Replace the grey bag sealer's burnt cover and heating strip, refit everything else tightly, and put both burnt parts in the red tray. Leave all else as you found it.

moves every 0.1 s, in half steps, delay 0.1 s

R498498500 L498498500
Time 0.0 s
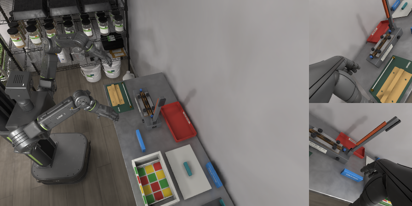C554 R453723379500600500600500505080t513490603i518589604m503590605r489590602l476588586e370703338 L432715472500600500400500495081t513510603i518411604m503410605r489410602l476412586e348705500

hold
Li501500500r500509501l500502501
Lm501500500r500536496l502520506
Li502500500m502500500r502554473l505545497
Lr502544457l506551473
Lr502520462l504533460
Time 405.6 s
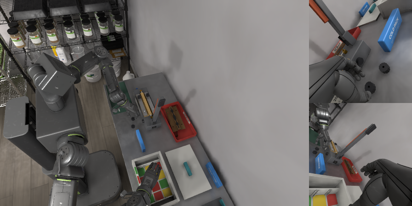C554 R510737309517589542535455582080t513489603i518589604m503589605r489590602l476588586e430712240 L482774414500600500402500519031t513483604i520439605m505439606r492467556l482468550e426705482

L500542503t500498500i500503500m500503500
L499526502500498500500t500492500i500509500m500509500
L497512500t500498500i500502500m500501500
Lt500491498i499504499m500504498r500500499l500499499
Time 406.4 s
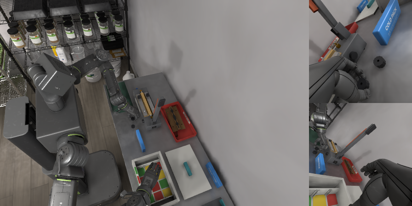C554 R510737309517589542535455582080t513489603i518589604m503589605r489590602l476588586e430712240 L483782414500600500402500518020t513478604i520446605m505446606r492466555l482467550e427709481

hold
Lt502479492i499510497m500511496r500500498l501500498
Li498511497r500500498
L499494502r500500498l501500498
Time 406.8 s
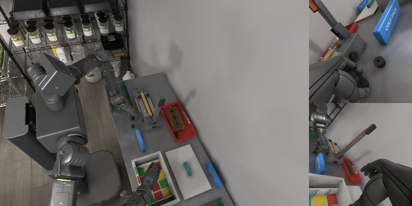C554 R510737309517589542535455582080t513489603i518589604m503589605r489590602l476588586e430712240 L483782414500600500402500518017t513475604i521447605m506446605r492466553l482467547e427709481

L499470502m499512495r500500498l500500498e500474506
L499440502500492500500
L499408502500462500500r500500498l500500498
L507396504500430500500e537462487
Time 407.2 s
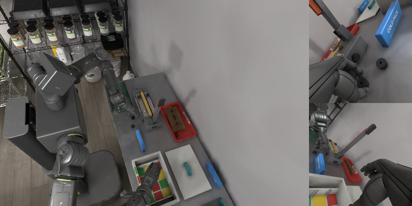C554 R510737310517589541535455582080t513489603i518589604m503589605r489590602l476588586e430712240 L483778414500600500402500517016t513475604i520447605m506446605r492466550l482467545e427706481

L535404511500404500500e578444461
Re503500500 L563422519500394500500t502480493r500499499l500499499e610396436
L585446527502394501500e618368414
L588464530503404500500e604370402
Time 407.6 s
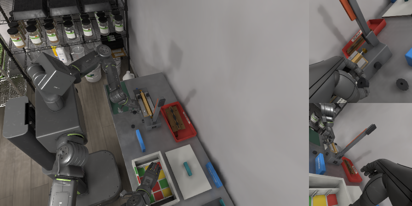C554 R510737310517589541535455582080t513489603i518589604m503589605r489590602l476588586e430712240 L487763416500600499404499472016t513475604i520447605m505446605r492466549l482467544e436697477

L572486527503424500500e577412416
L550504519501446498500r499499499l500499499e553452435
L525508511501470498500e531480461
hold
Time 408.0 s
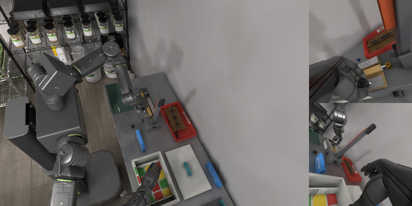C554 R510737309517589542535455582080t513489603i518589604m503589605r489590602l476588586e430711240 L500759420499600500428499431016t513475604i520447605m505446605r492465548l482466543e450681463

hold
L499500502
hold
hold
hold
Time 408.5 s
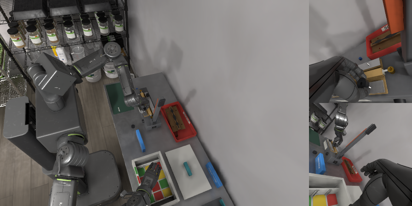C554 R510737309517589542535455582080t513489603i518589604m503589605r489590602l476588586e430711240 L502760420500600500432500427016t513475604i520447605m505446605r491465547l482465542e452680461

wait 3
L496506502e503500497
L497514503e508494488
L497516503e508492488
L499514502e508492488
L497510500e508492488
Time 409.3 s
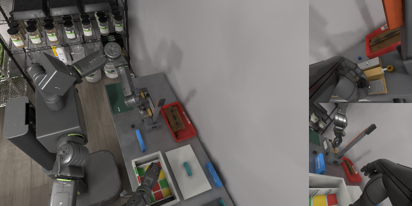C554 R510737309517589542535455582080t513489603i518589604m503589605r489590602l476588586e430711240 L502762421500600500432500427016t513475604i520447605m505446605r491465547l482465542e453679460

L497508500e509488484
L497504500500498500500
hold
hold
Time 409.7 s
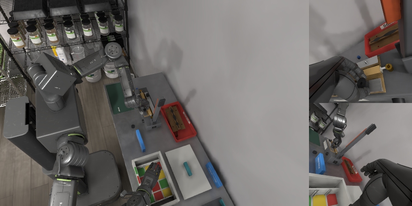C554 R510737309517589541535455582080t513489603i518589604m503589605r489590602l476588586e430711240 L502764421500600500432500427016t513475604i520447605m505446605r491465547l482465542e454677458

hold
L497500500
L497502500500508500500e500490497
L496502502500550500500e480484520
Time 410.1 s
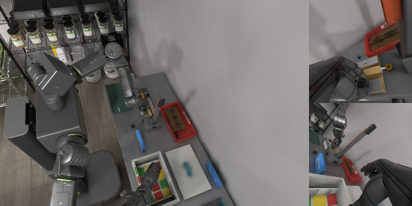C554 R510737309517589542535455582080t513489603i518589604m503589605r489590602l476588586e430712240 L502764421500600500433500426016t513475604i520447605m505446605r491465547l482465542e454677457

L494502500499598502500e445508568
L493500499499634502500e408548611
L493500502497650500500e390566617
L493502502498654499500e409544586
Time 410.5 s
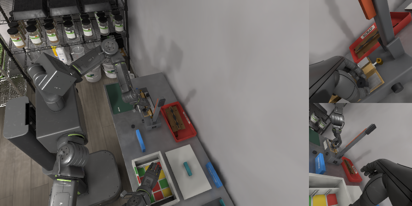C554 R510737309517589542535455582080t513489603i518589604m503589605r489590602l476588586e430711240 L502764420498600500404498471016t514475604i520447605m505445605r491465547l482465542e448678466

Re500504500 L492502501498650499500
L494500500497618497500t499481493i498511496r500499499
L494500500497584497500e520424464
L497498500497556497500t501482494m499514494e529436456
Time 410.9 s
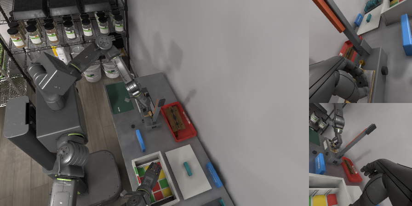C554 R510737309517589541535455582080t513489603i518589604m503589605r489590602l476588586e430712240 L501764420498600501413498549016t513474604i520447605m505445605r491464547l482465542e437678475

L500500503500544497500
L500500503500540497500
L497500503500540500500e471592546
L496500505500544500500t501479492m501511495
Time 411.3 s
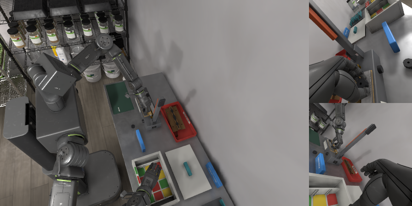C554 R510737309517589542535455582080t513489603i518589604m503589605r489590602l476588586e430712240 L502764420500600501429500570016t514476604i520448605m504447605r491464547l482465542e439674472

L498500506500568500500
L497500503500598500500
L497496503500628500500t499481493e538582477
L497492503497644500500
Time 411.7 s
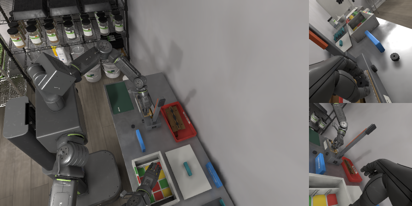C554 R510737309517589542535455582080t513489603i518589604m503589605r489590602l476588586e430712240 L502764421499600502464498593016t514475604i520447605m505446605r491464547l482465542e436690477

L499490502497622500500
L499490502497576500500
hold
hold
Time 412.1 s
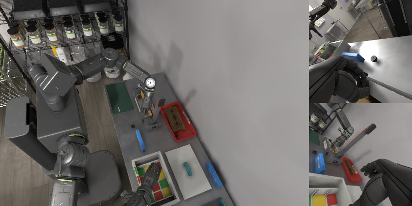C554 R511737309517589541535455582080t513489603i518589604m503589605r489590602l476588586e430713240 L502764421499600500526500597016t514475604i520447605m505445605r491464547l482465542e445699470

hold
L497492500
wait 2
L497496500t499489497i499506498m500507497
L497500500t500499500i500501500m500501500e503494497
L497500500500498500500t500501500i500499500m500499500
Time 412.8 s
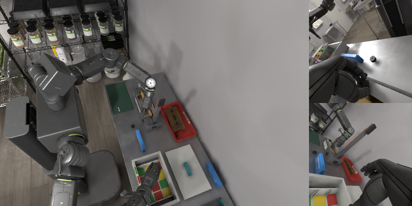C554 R510737310517589541535455582080t513489603i518589604m503589605r489590602l476588586e430713240 L502764421500600500527500596016t514475604i520447605m505445605r491464547l482465542e446699470

L496500502500490500500t500501500i500498500m500498500
L497500503500450500500t500501500i500498500m500498500
L497500503501404498500t500502500i500497500m500497500e444478547
L496500502501372498500t499505500i500494500m500495500r500500501l500500502
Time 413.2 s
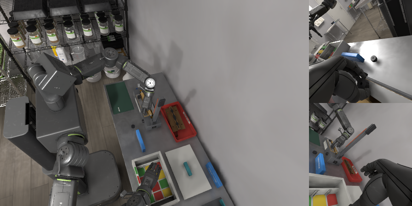C554 R510737309517589542535455582080t513489603i518589604m503589605r489590602l476588586e430712240 L502764421500600501520500598021t514477605i520445605m505443605r491464547l482465542e445698471

L494498500500362497500i499494500r500502505l500501503e449426535
L494498498497380497500i499496500m500498500r500501504l501502505
L495496496495406496500i500499500r500501506l500501503
L497496497496428499500l501502503e517406470
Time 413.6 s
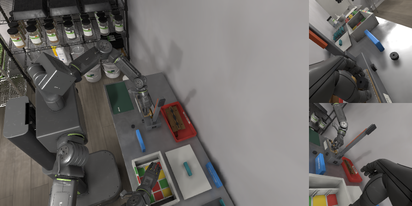C554 R510737310517589541535455582080t513489603i518589604m503589605r489590602l476588586e430712240 L502764421500600502448498585031t513482605i520438605m506439605r491466550l482466545e436687477

L494498498497438500500r500501504l501501502e512442479
L494498498499438502500r500500502l501501502e489506509
L494500498499416502500r500500501e470582535
L500498503501384498500l500500501
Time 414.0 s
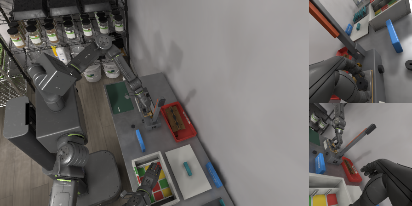C554 R510737309517589542535455582080t513489603i518589604m503589605r489590602l476588586e430712240 L501764420499600501419498559031t513482605i520438605m505439605r492466555l482468549e437677475

L503496505501358496500
L505494504501346496500e554554467
L504496501501344496500e589496432
Re500498500 L503496503501348496500t500498500i500502500m499500500e611444397
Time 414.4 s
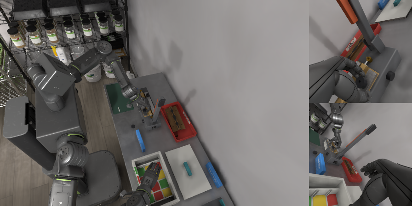C554 R510737309517589541535455582080t513489603i518589604m503589605r489590602l476588586e430712240 L501764420498600500400498491030t513482605i520439605m506440605r492466555l482468550e437692476

L499498502503386497500t500493500i500507500e591432404
L497498503504434498500t499490500i500505500e557444430
L497496503t499495500i500505500
Lt500496500i500501500
